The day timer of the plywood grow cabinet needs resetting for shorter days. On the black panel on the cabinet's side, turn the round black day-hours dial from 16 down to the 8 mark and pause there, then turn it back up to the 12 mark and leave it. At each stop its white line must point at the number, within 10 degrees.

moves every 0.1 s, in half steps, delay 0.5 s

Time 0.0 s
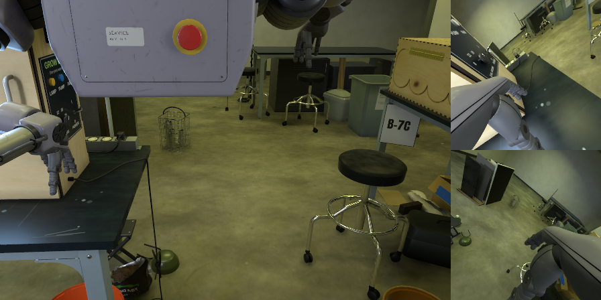C523 R565538518500600500493500600096t515488623i526605624m505606625r484606622l460602603e608462427 L396605442500600500507500400096t515512623i526395624m505394625r484394622l460398603e396551336

hold
B500496501
B501486503
B503472505
B504458507
B505447509
B506440511
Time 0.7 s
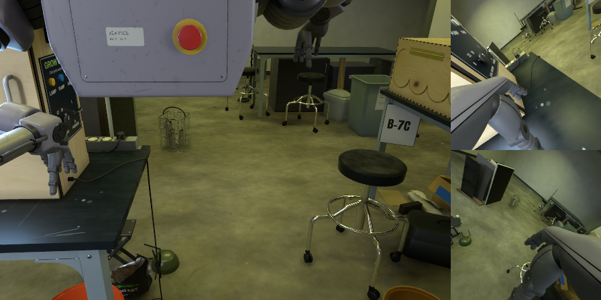C523 R565538518500600500493500600096t515488623i526605624m505606625r484606622l460602603e608462427 L396605442500600500507500400096t515512623i526395624m505394625r484394622l460398603e397551336

B506436512
B506433512
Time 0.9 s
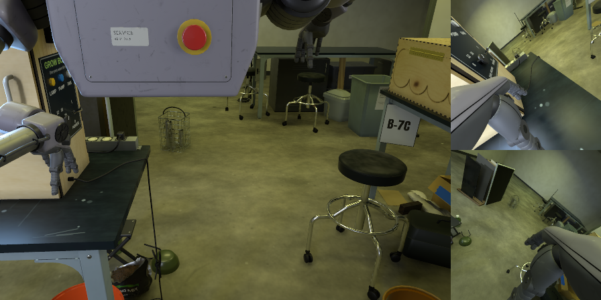C523 R568539519500600500493500600096t515488623i526605624m505606625r484606622l460602603e613461429 L400605442500600500507500400096t515512623i526395624m505394625r484394622l460398603e402551337

B506438511
B506444510
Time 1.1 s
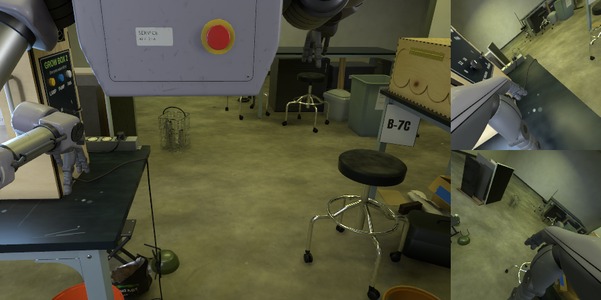C523 R577538522500600500491500600096t515488623i526605624m505606625r484606622l460602603e623461432 L411605443500600500509500400096t515512623i526395624m505394625r484394622l460398603e413551337

B504454509
B503465507
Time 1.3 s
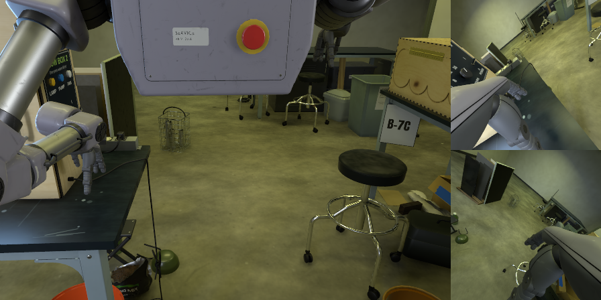C523 R585539525500600500490500600096t515488623i526605624m505606625r484606622l460602603e628461434 L419605443500600500510500400096t515512623i526395624m505394625r484394622l460398603e419551338

B502479504
hold
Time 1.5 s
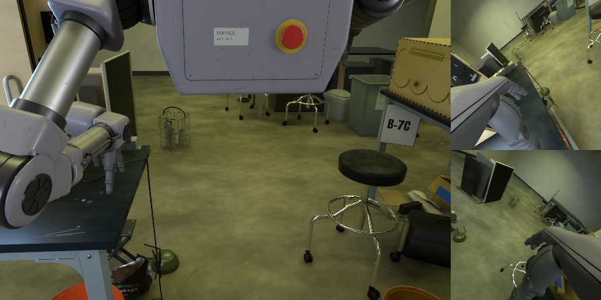C523 R597538529500600500489500599096t515488623i526605624m505606625r484606622l460602603e641461439 L433605444500600500511500401096t515512623i526395624m505394625r484394622l460398603e434551339

hold
hold
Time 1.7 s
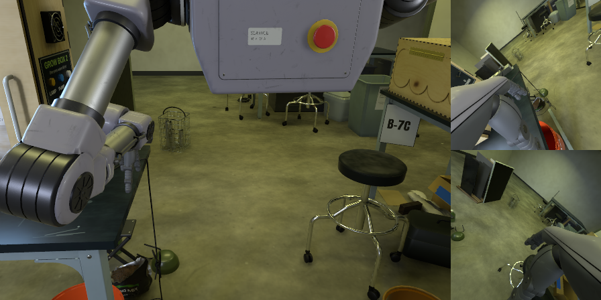C523 R608538533500600500487500599096t515488623i526605624m505606625r484606622l460602603e657461445 L445605446500600500513500401096t515512623i526395624m505394625r484394622l460398603e452551341

hold
hold
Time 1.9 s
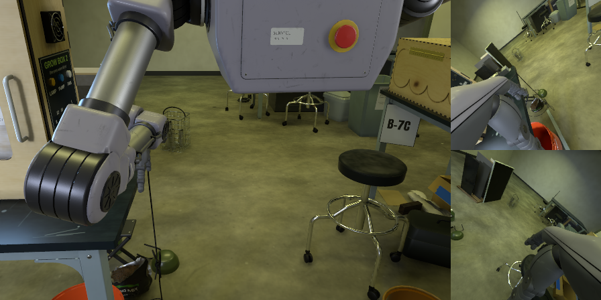C523 R612538535500600500486500599096t515488623i526605624m505606625r484606622l460602603e660461447 L450605446500600500514500401096t515512623i526395624m505394625r484394622l460398603e455551341

hold
L491502505498502507500t500499500i500501500m500501500r500501500l500501500
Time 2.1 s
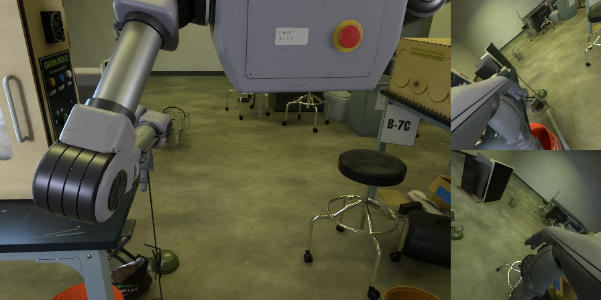C523 R612538535500600500486500599096t515488623i526605624m505606625r484606622l460602603e662462448 L449605446500600500514500401096t515512623i526395624m505394625r484394622l460398603e457551342

L483504512497504516500t500496501i500504501m500504500r500505500l501503502
L473504521495508525500t500493501i499507501m500508500r501508500l501505503
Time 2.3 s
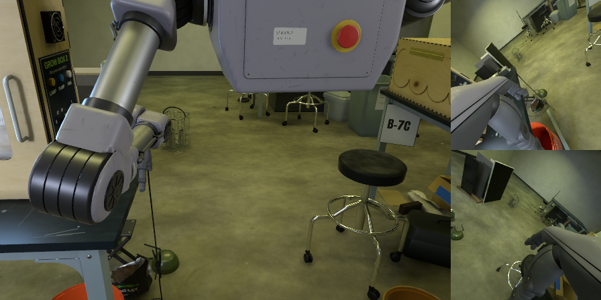C523 R611538535500600500486500599096t515488623i526605624m505606625r484606622l460602603e662462447 L449605446500600500514500401096t515512623i526395624m505394625r484394622l460398603e457551342

L466504524493512532500t500491501i499509501m500510500r501510500l502507504
L460500527491514537500t500489500i499510500m500511500r501510500l501507503
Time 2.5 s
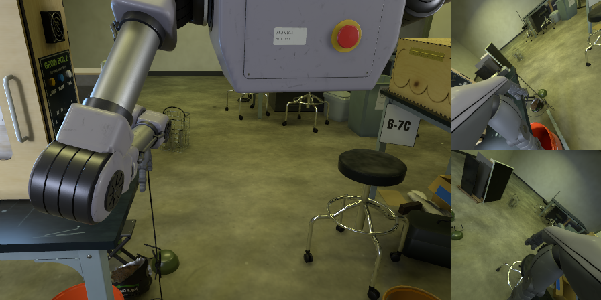C523 R612538535500600500486500599096t515488623i526605624m505606625r484606622l460602603e661462447 L449605446500600500514500401096t515512623i526395624m505394625r484394622l460398603e457551342

L460494527489514537500t500489500i499510500m500511500r501510500l502507503
L461488529489514537500t500489500i499510500m500511500r501510500l502508502
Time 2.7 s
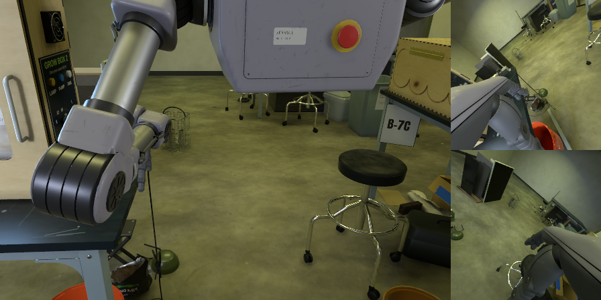C523 R612538535500600500486500599096t515488623i526605624m505606625r484606622l460602603e662462447 L447605447495600499512499401096t515510623i526396625m505395625r484395622l461399604e459553343

L459484530489514537500t500494500i500502500m500502500r501506500
L457478531486514536500t501481499i499509500m500505500r500505500l501506501
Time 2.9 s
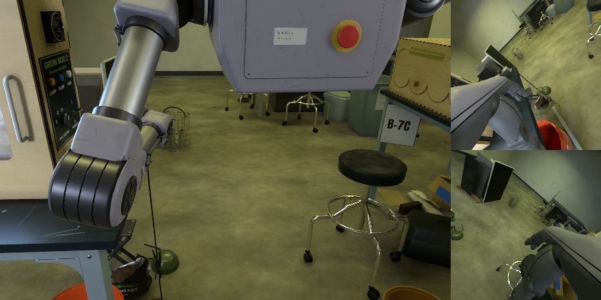C523 R612538535500600500486500599096t515488623i526605624m505606625r484606622l460602603e662462447 L444606450484599497509499400088t515505624i525402626m505401625r485402622l461403606e461557347

L457474531486514536500t500498500i500501500m500502500r500501500l500502500
L458472532486516536500t500497500m500502500r500502500l500502500
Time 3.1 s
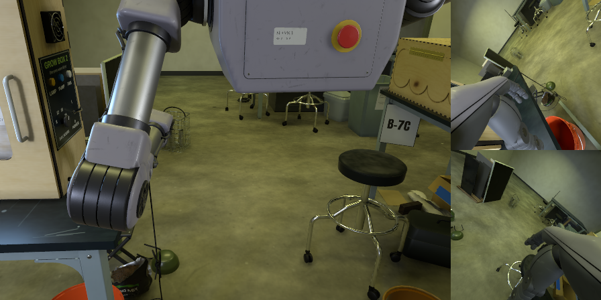C523 R612538535500600500486500599096t515488623i526605624m505606625r484606622l460602603e662462447 L439605453471596495504496400074t515498624i525409626m505408625r485408622l462408608e465562352

L458472532486516536500t499507500i500499500m500501500
L459472534484514537500m500501500
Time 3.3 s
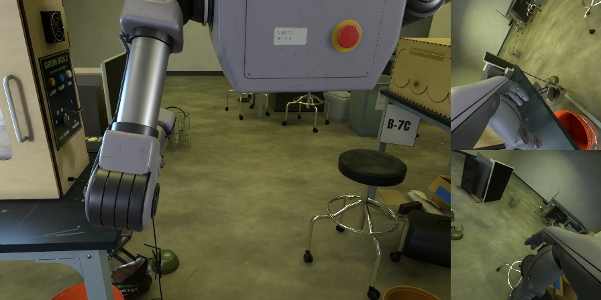C523 R612538535500600500486500599096t515488623i526605624m505606625r484606622l460602603e662462447 L434603456459591493500492400064t515492624i524414626m505413625r486414622l464414609e467566357

L460472534484512537500
L460472534482512535500t500501500
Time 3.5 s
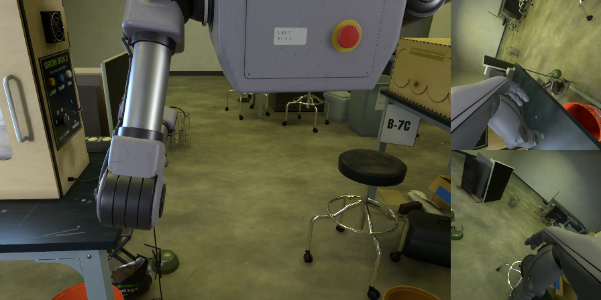C523 R612538535500600500486500599096t515488623i526605624m505606625r484606622l460602603e662462447 L429601459447585491496487401052t516483624i524417626m505415625r486415622l464416610e467569362

L460472534482512535500
L460474534482512535500
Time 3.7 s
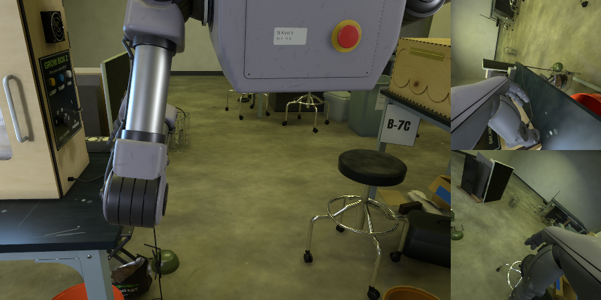C523 R612538535500600500486500599096t515488623i526605624m505606625r484606622l460602603e662462447 L426598461439579490493482402056t515487624i524415626m505415625r486416622l464416609e468571365

L462476533482512535500
L466476530481510533500
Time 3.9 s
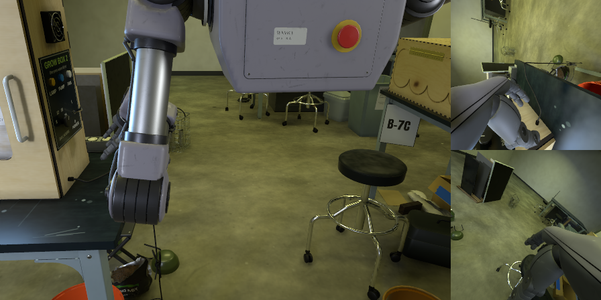C523 R612538535500600500486500599096t515488623i526605624m505606625r484606622l460602603e662462447 L420594466427567489491475404059t515490624i524416626m505416625r486416622l464416609e468574373

L465476528480510536500
L467478527479510534500
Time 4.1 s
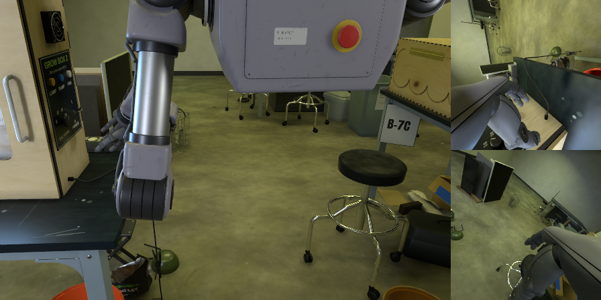C523 R612538535500600500486500599096t515488623i526605624m505606625r484606622l460602603e662462447 L416591469419557489490467406059t515490624i524416626m505416625r486416622l464416609e468576379

L467480527479510534500
L468482525479510534500
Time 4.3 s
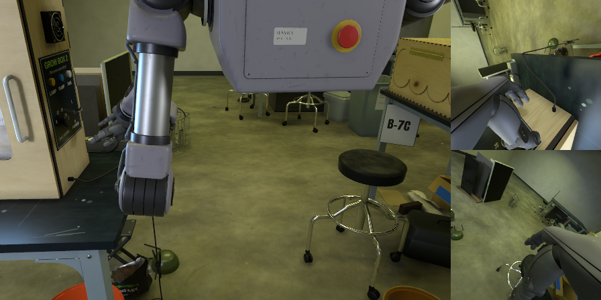C523 R612538535500600500486500599096t515488623i526605624m505606625r484606622l460602603e662462447 L412588473412546489491460409059t515490624i524416626m505416625r486416622l464416609e468577383

L471484522481510531500
L476486516483508526500
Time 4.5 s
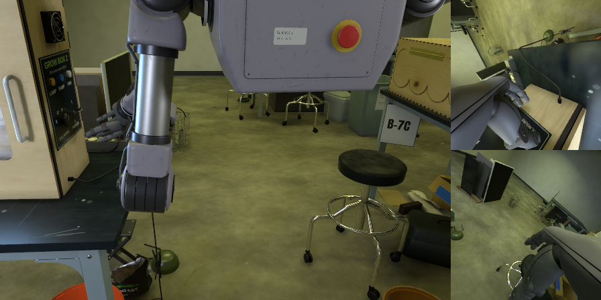C523 R612538535500600500486500599096t515488623i526605624m505606625r484606622l460602603e662462447 L408585475407534489493453412059t515490624i524416626m505416625r486416622l464416609e467578387

L483490512490506520500
L492496507
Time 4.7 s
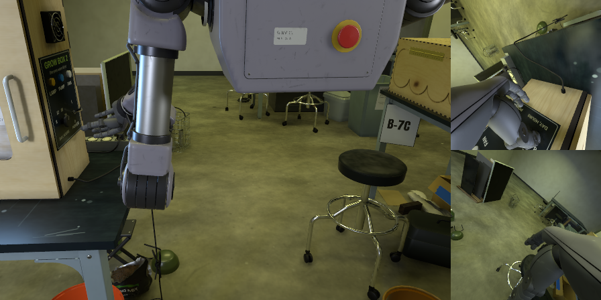C523 R612538535500600500486500599096t515488623i526605624m505606625r484606622l460602603e662462447 L404582478403521490496446416059t515490624i524416626m505416625r486416622l464416609e466578391

hold
L500500500
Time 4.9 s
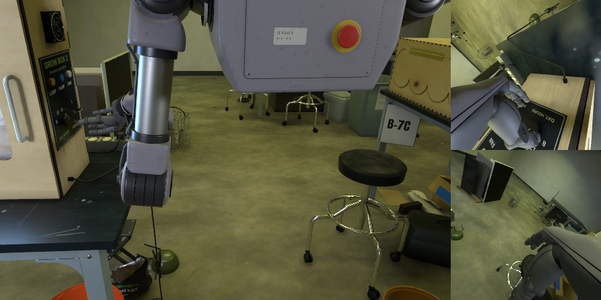C523 R612538535500600500486500599096t515488623i526605624m505606625r484606622l460602603e662462447 L401580481401509493500439420059t515490624i524416626m505416625r486416622l464416609e465579393

hold
hold
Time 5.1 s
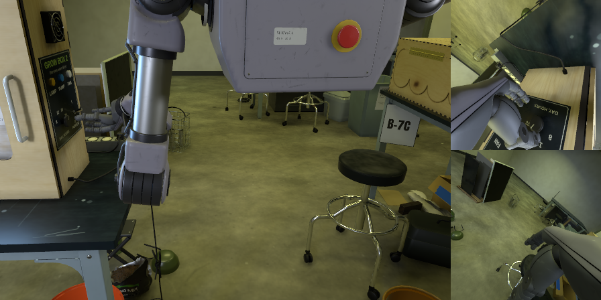C523 R612538535500600500486500599096t515488623i526605624m505606625r484606622l460602603e662462447 L399579482400502495503436423059t515490624i524416626m505416625r486416622l464416609e463578393

hold
L491500499t500496500i500502500m500504500r500503500l501504500
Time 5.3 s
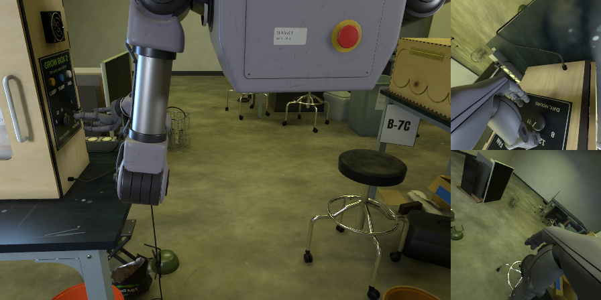C523 R612538535500600500486500599096t515488623i526605624m505606625r484606622l460602603e662462447 L399578483400500495504436423059t515490624i524416626m505416625r486416622l464416609e463578394

L483500499498500501500t500495500i500504500m500505500r500505500l501505500
L472498498t500495500m500505500l501505500
L466500498t500496500i500504500m500505500r500505500l501505500
L461500498t500496500i500505500m500505500r500505500l501505500
L463500497t500496500i499505500m500505500r500505500l501505500
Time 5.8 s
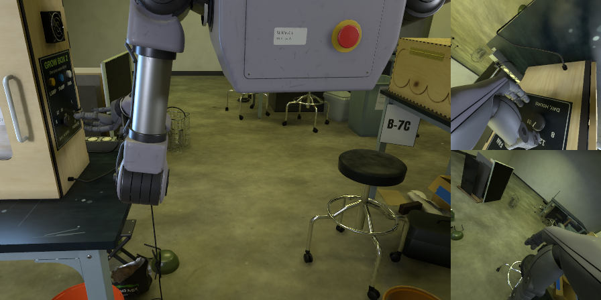C523 R612538535500600500486500599096t515488623i526605624m505606625r484606622l460602603e662462447 L399578483400500495504436423059t515490624i524416626m505416625r486416622l464416609e463578393

L470500497t500496500i499506500m500505500r500505500l501505500
L479500498t500496500i499506500m500505500r500505500l501505500
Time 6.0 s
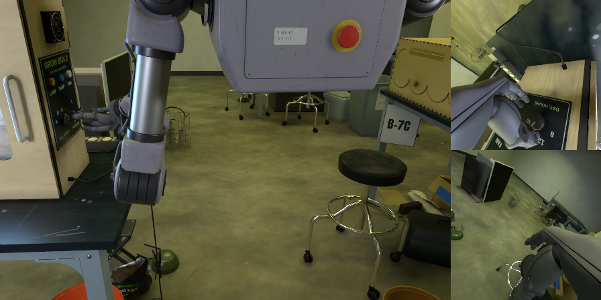C523 R612538535500600500486500599096t515488623i526605624m505606625r484606622l460602603e662462447 L396578482400500495504435424052t515486624i524419626m505420625r486420622l465421609e459578393

L487500500t500496500i499507500m500505500r500505500l501505500
Lt500496500i499507500m500505500r500505500l501505500
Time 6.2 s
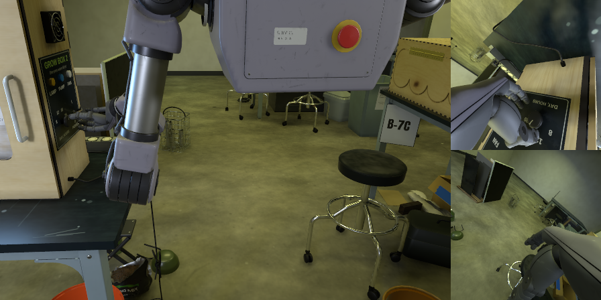C523 R612538535500600500486500599096t515488623i526605624m505606625r484606622l460602603e662462447 L393578482400500495504435424047t515484624i523421626m505423625r486422622l466423609e454576392

Lt500496500i499507499m500505500r500505500l501505500
Lt500496500i499507499m500505500r500505500l501505500
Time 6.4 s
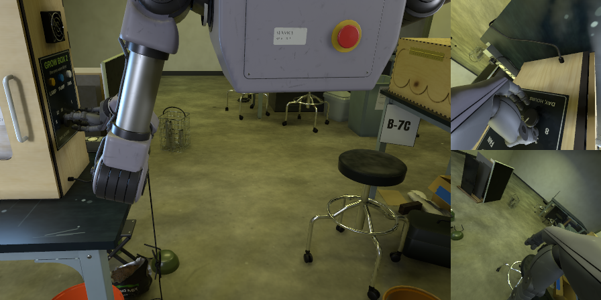C523 R612538535500600500486500599096t515488623i526605624m505606625r484606622l460602603e662462447 L389578482400500495504435424042t515482624i523424626m505426625r487426622l466427609e450575391

Lt500501500i500502499m500505500r500505500l501505500
Lt500499500m500501500r500505500l501504500
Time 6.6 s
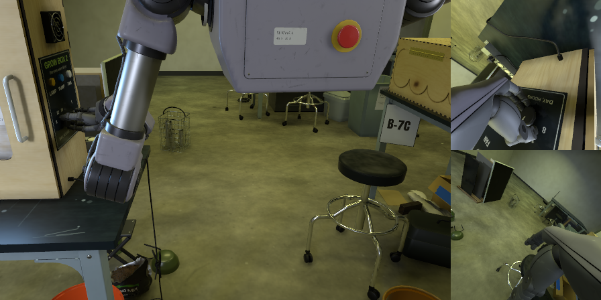C523 R612538535500600500486500599096t515488623i526605624m505606625r484606622l460602603e662462447 L387578482400500495504435424036t515480624i523428626m505429625r487429622l467430609e448574391

Lt501484496i499509497m500503498r500505500
Lt503469490i499517495m500507496
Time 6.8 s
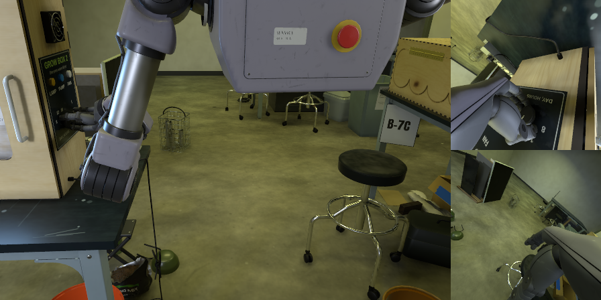C523 R612538535500600500486500599096t515488623i526605624m505606625r484606622l460602603e662462447 L387578482400500495504435424030t515477624i522432626m505432625r487432622l468433609e448574391

Lt504461483i498523492m500511495
Lt504463484
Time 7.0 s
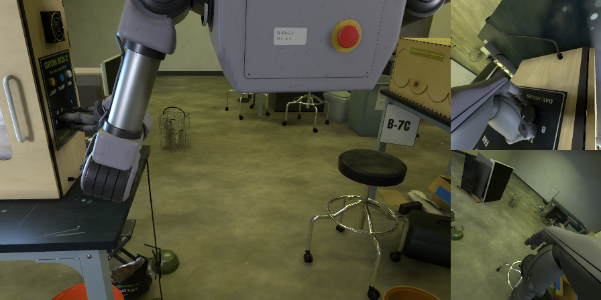C523 R612538535500600500486500599096t515488623i526605624m505606625r484606622l460602603e662462447 L387578482400500495504435424028t515477624i522434626m505435626r488435622l468436609e448574391

Li498524491m500510496r500501500l500501500
hold
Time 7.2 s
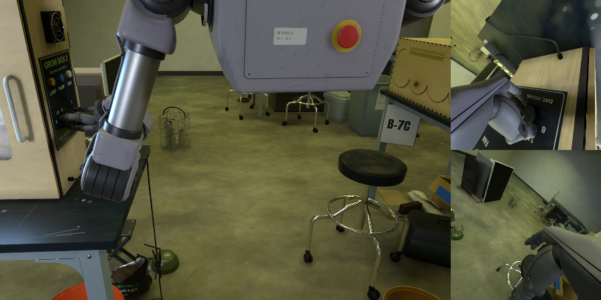C523 R612538535500600500486500599096t515488623i526605624m505606625r484606622l460602603e662462447 L387578482400500495504435424028t515477624i522433625m505435626r488437622l469438609e448574391

L504502501503500501500
L504502501511500501500
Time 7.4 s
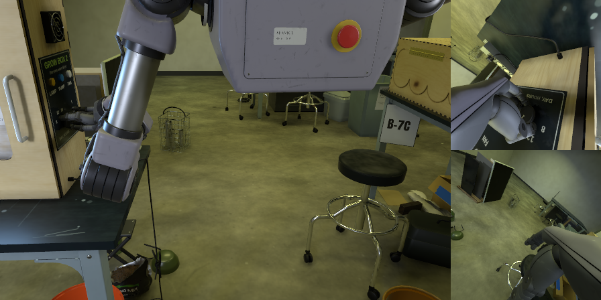C523 R611538535500600500486500599096t515488623i526605624m505606625r484606622l460602603e662462448 L386578482400500495504435424022t515473624i522434625m505437624r488440622l469439609e448574391

L505502503523500501500
L505500503540500502500
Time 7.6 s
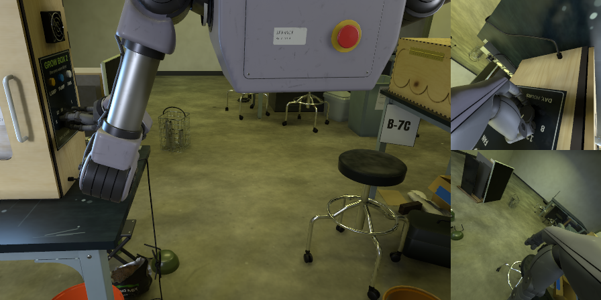C523 R611538535500600500486500599096t515488623i526605624m505606625r484606622l460602603e662462448 L386578482400500495504435424022t515472624i522434625m505437625r488441622l469439609e448574391

L503500503554500504500
L503500503561500506500t509464484m500511496
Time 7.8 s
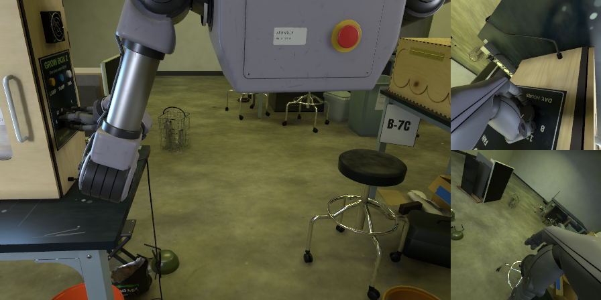C523 R611538535500600500486500599096t515488623i526605624m505606625r484606622l460602603e662462448 L386578482400500495504436423022t514472624i522434625m505437625r488441622l469440609e448574391

L504498505564500505500i498522492
L505498503564502505500
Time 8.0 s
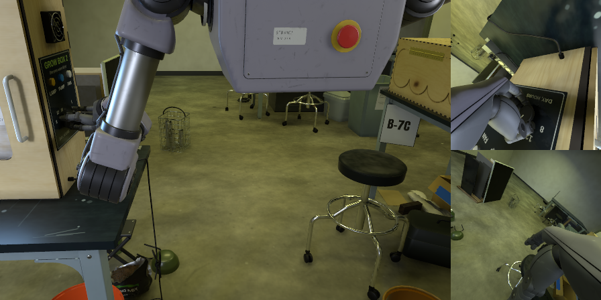C523 R611538535500600500486500599096t515488623i526605624m505606625r484606622l460602603e662462448 L386578481400500495504442419021t513472624i522435625m505437625r488441622l469440609e447574389

L505498503564502505500
L505500503565502506500
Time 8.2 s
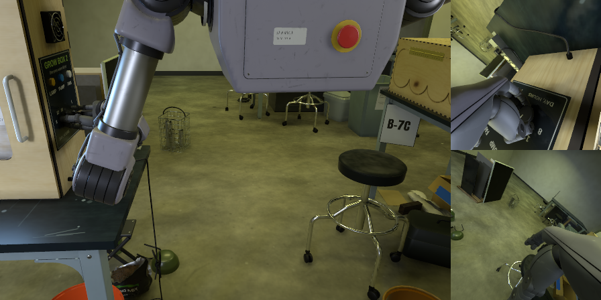C523 R611538535500600500486500599096t515488623i526605624m505606625r484606622l460602603e662462447 L386578481400501494505457410021t511472623i522435625m505436625r488441622l469440609e446572385

L505498503567500506500
L505498503564500505500
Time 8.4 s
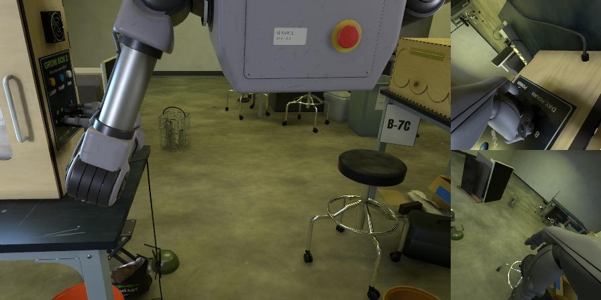C523 R612538535500600500486500599096t515488623i526605624m505606625r484606622l460602603e662462447 L386578481400501494506477403021t513472624i522435625m505437625r488441622l469440609e444571383

L505498503564500505500
L505498503564500505500
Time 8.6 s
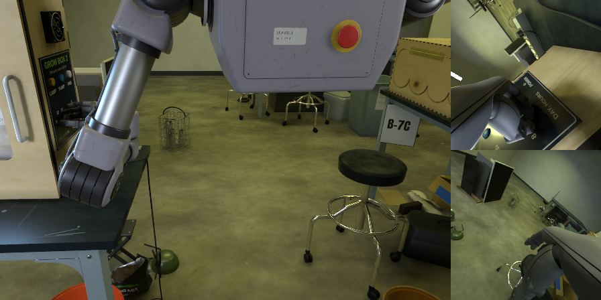C523 R611538535500600500486500599096t515488623i526605624m505606625r484606622l460602603e662462447 L386578481400501495505494400021t513472624i522435625m505437625r488441622l469440609e443571382

L505498503564500505500
L504498501563500505500
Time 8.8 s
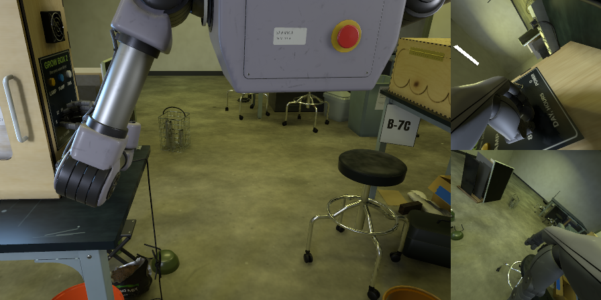C523 R611538535500600500486500599096t515488623i526605624m505606625r484606622l460602603e662461447 L386579482400500495505523403021t514472624i522435625m505437625r488441622l469440609e442570381

L504498501563500505500t509464484
L504498501549498503500
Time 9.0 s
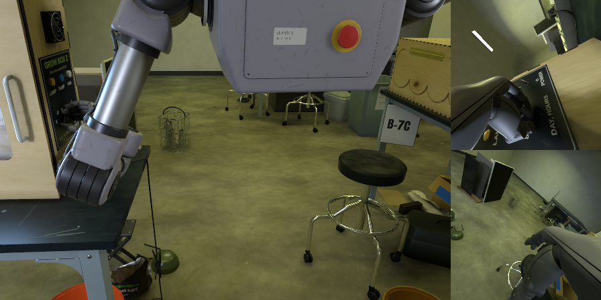C523 R612538535500600500486500599096t515488623i526605624m505606625r484606622l460602603e662461447 L386579482400501495505543410021t513472624i522435625m505437625r488441622l469440609e442571383

L504498501539498502500
hold
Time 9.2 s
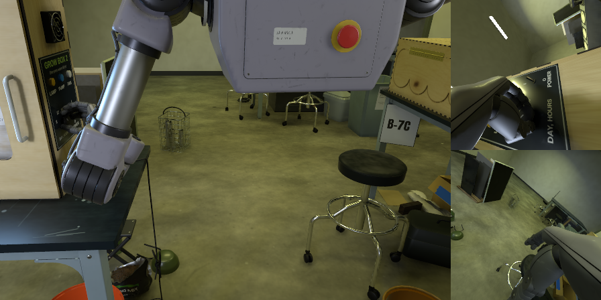C523 R612538535500600500486500599096t515488623i526605624m505606625r484606622l460602603e662461447 L386579482400501495504558418021t513472624i522435625m505437625r488441622l469440609e443571385

L504498501509500501500
hold
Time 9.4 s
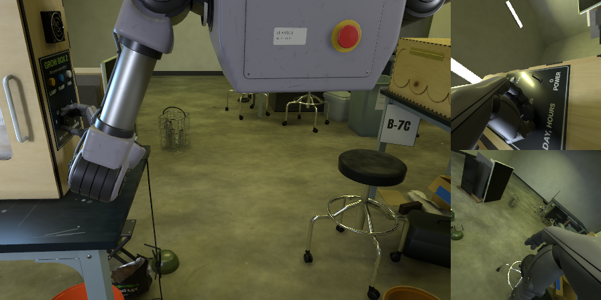C523 R612538535500600500486500599096t515488623i526605624m505606625r484606622l460602603e662462447 L386579482400500495503574433021t514472624i522435625m505437625r488441622l469440609e444572389

hold
hold
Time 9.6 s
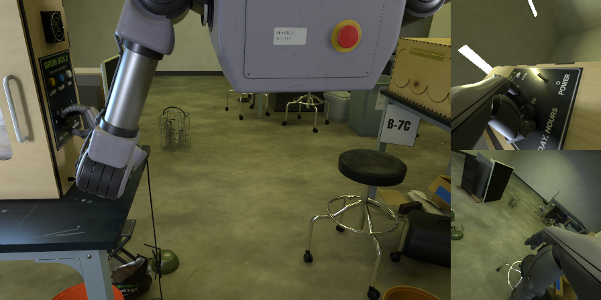C523 R612538535500600500486500599096t515488623i526605624m505606625r484606622l460602603e662462447 L386579482400500495503584446021t516472624i522435625m505438625r488441622l469440609e445574393

hold
hold
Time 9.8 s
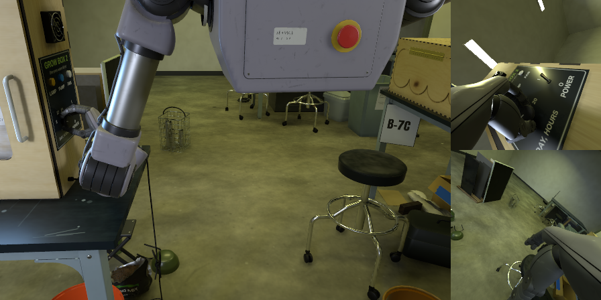C523 R612538535500600500486500599096t515488623i526605624m505606625r484606622l460602603e662462447 L386579482400500496503587451021t516472624i522435625m505438625r488441622l469440609e446574395

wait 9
L504498501487498500500
L504498501473498500500t506464484
L504498501456500500500
L503500503444500497500
L505500503434500496500
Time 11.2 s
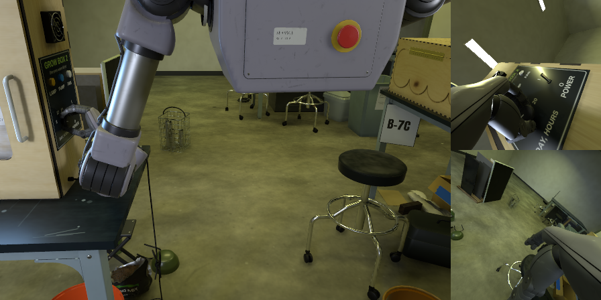C523 R612538535500600500486500599096t515488623i526605624m505606625r484606622l460602603e662462447 L386579482400500496503587451021t516472624i522435625m505438625r488441622l469440609e446574395

L505500503432500497500t503464484
L505500503432500497500
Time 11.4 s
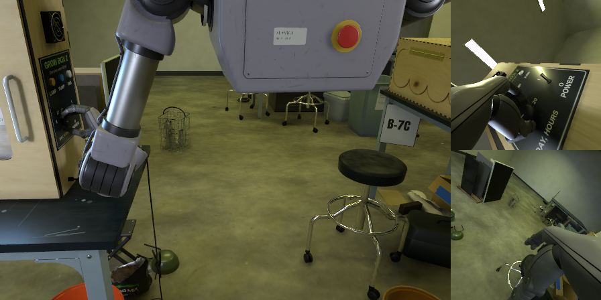C523 R612538535500600500486500599096t515488623i526605624m505606625r484606622l460602603e662462447 L386578482400500495503584446021t517472624i522435625m505438625r488441622l469440609e446574393

L505500503436500497500
L505500503447500498500
